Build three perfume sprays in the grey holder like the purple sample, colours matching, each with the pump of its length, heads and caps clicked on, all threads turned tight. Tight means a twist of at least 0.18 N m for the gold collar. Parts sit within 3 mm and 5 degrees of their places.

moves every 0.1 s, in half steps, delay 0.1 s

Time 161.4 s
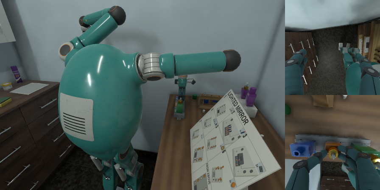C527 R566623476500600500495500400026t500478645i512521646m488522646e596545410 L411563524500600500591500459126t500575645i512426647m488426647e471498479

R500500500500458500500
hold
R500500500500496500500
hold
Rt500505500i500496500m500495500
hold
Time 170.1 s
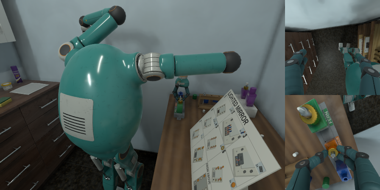C527 R566623476500600500418500558019t500481646i512518647m488517647e596547409 L411563524500600500591500459126t500575645i512426647m488426647e471497479

Rt500510496i500493498m500494498
Rt500519492i500487495m500490495
Rt500517494i500489497m500492496
R500500500500510500500t500516494i500489496m500490496
R500500500500528500500t500516494i500487496m500489496e499494502
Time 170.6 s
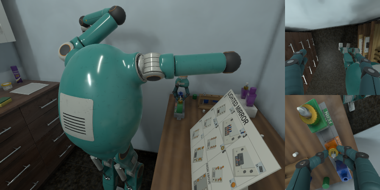C527 R566623476500600500419500558016t500483645i512518646m488515646e596547409 L411563524500600500591500459126t500575645i512426647m488426647e471498479

R500500500500550500500
R500500500500570500500
R500500500500586500500
R499500502501596498500
R499502502501600498500
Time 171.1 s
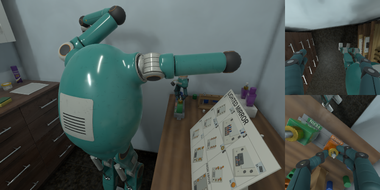C527 R566623475500600500465500594016t500483645i512517646m488515646e596546409 L411563524500600500591500459126t500575645i512426647m488426647e471497479

R499502502500602500500t500517493i500487495m500488495
R499502502500604500500t500519491i500485494m500486494
R499502502500604500500t500521490i500483493m500484493e499498502
R499502502500588500500t500522489
R499500502500562500500
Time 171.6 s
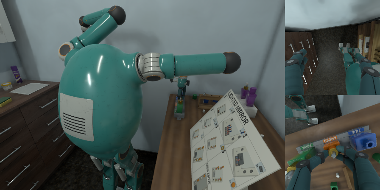C527 R566623475500600500555500584015t500483645i512517646m488515646e596547409 L411563523500600500591500459126t500575645i512426647m488426647e471497479

R500502500500540500500t500519491i500485494m500486494
R501502502501532498500t500520491i500483494m500485494
R501500502501532498500t500518492i500485494m500486494
R500500500500532500500t500520491i500483494m500485494
R502502501500532500500t500521490i500482493m500484493
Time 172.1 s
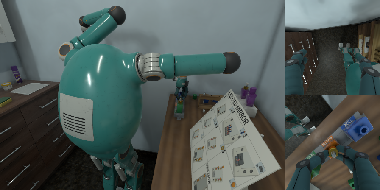C527 R566623476500600500581500558015t500484645i512517646m488515646e596547409 L410563524500600500591500459126t500575645i512426647m488426647e471497479

R502502501500534500500t500519492i500484494m500486495
R502500501500534500500t500516494i500487495m500488496
R502502501500532500500t500518492i500485494m500486495
R502502501500532500500t500521490i500483493m500485493
R499502502501532498500t500522490m500484493
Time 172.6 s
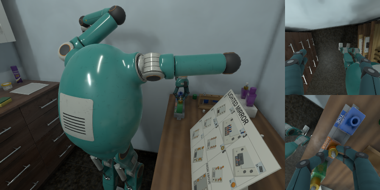C527 R566623476500600500595500531015t500483645i512517646m488515646e596547409 L410563524500600500591500459126t500575645i512426647m488426647e471497479

R499502502501532498500i500483493
R502500501500532500500
R502500501500534500500
R502502501500534500500
R501502502500532500500
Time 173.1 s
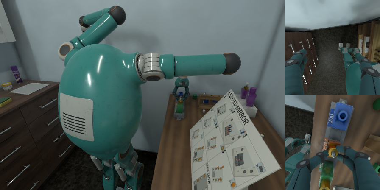C527 R566623476500600500600500501015t500484645i512516646m488514646e596548409 L410563524500600500591500459126t500575645i512426647m488426647e471497479

R501500502500532500500e501494502
R502500501500528500500
R502500501500520500500
R502500501501514498500
R502500501501512498500
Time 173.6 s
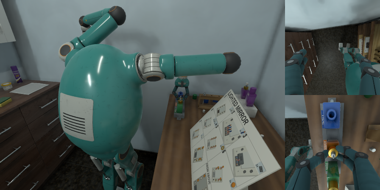C527 R566623476500600500598500479015t500483645i512516646m488515646e596547409 L410563524500600500591500459126t500575645i512426647m488426647e471498479

R502500501500512500500
R500500500500496500500
hold
hold
hold
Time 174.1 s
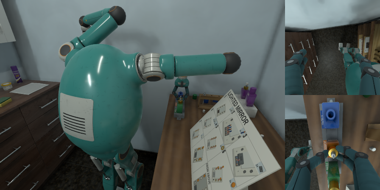C527 R566623476500600500598500478014t500483645i512516646m488515646e596548409 L410563524500600500591500459126t500575645i512426647m488426647e471498479

hold
R500500500500506500500
R500500500500510500500
R500500500500512500500
R502500501500512500500
hold
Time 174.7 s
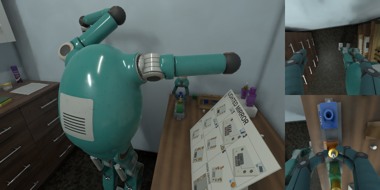C527 R565623476500600500596500472015t500483645i512516646m488515646e596548409 L410563524500600500591500459126t500575645i512426647m488426647e471498479

hold
Rt500517493i500488495m500488496
Rt500506498i500496499m500496499
Rt500499500i500501500m500501500
Rt500498500i500502500m500502500
Rt500497500i500503500m500503500
Rt500497500i500504500m500504500
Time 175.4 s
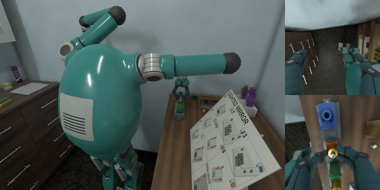C527 R566623476500600500595500470020t500480646i512518646m488517646e596548409 L410563524500600500591500459126t500575645i512426647m488426647e471498479

hold
Ri500501500
hold
Rt500499500i500501500m500502500
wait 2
R498486499t500499500i500501501
R500466500
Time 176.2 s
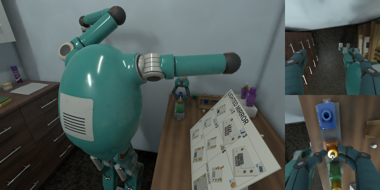C527 R566623476500600500595500470027t500477646i512521646m488522646e596548409 L411563524500600500591500459126t500575645i512426647m488426647e471498479

R502442501
R508426500t500501500
R537426500499500498500t500505499i500497499m500498500
R570438501498500493500t500501500i500499500m500499501
R591452503496500491500m500499500
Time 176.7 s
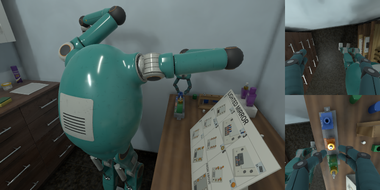C527 R569608476501600500595499470027t500478646i512522647m488522646e595540406 L410563524500600500591500459126t500575645i512426647m488426647e471498479

R599464503496500491500
R603470502496500491500
R601476502497500489500
R585498501496500491500
R564524502498500493500
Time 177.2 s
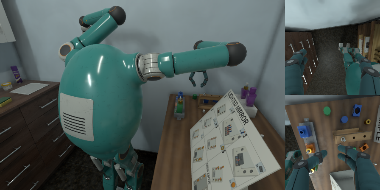C527 R595598476509600497595490470026t500478646i512521647m488521646e595536403 L411563524500600500591500459126t500575645i512426647m488426647e471498479

R535538500499500496500
R511536499
R500522500
hold
hold
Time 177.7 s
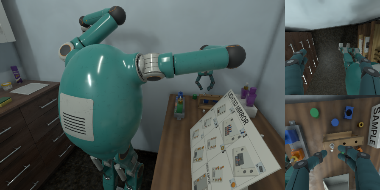C527 R604605475512599496594487470026t500478646i512521647m488521646e595539403 L411563524500600500591500459126t500575645i512426647m488426647e471498479

hold
hold
R500510500
R500522500
R500530500
R501532502e501504504
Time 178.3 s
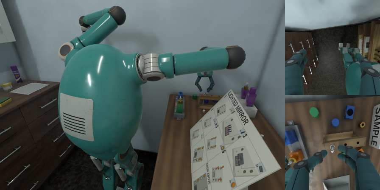C527 R604608475512599496594487470026t500478646i512521647m488521646e595540404 L410563524500600500591500459126t500575645i512426647m488426647e471498479

R499528502
R500518500
R501510498
R500504500
hold
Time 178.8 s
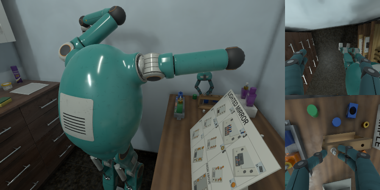C527 R604613476512599496594487470026t500478646i512521647m488521646e595541404 L410563524500600500591500459126t500575645i512426647m488426647e471498479

Rt500504500i500495500m500497500
Rt500505500i500494500m500496500
Rm500496500
Rt500505500i500494499m500496500
Rt500499500i500494500m500496500
Rm500496500
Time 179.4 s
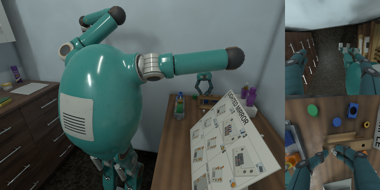C527 R604613476512599496594487470017t500482646i512515647m488517646e595541404 L410563524500600500591500459126t500575645i512426647m488426647e471498479

Rt500498500i500495500m500496500
Ri500494500m500496500
Rm500496500
Ri500494500m500496500
Rm500495500
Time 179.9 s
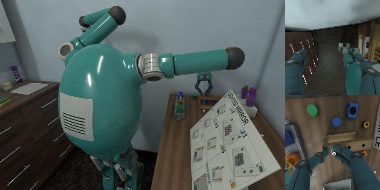C527 R604613476512599496594487470011t500482645i512508647m488511646e595541404 L410563524500600500591500459126t500575645i512426647m488426647e471498479

Rt500502499i500497498m500499499
Rt500504499i500497498m500498499
Rt500506499i500496498m500497499
Rm500498499
hold
